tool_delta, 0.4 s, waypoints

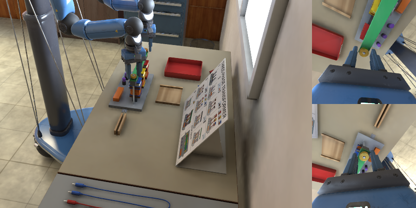R -71 710 1139, -1 100 0, -90 -1 -43, 39. L -27 709 1391, 0 100 0, -100 0 -6, 39. Base. Camera 1672, 2 61 79, 100 -4 0

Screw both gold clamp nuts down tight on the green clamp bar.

R500500500500500500461 L500501499500500500461 B499500500
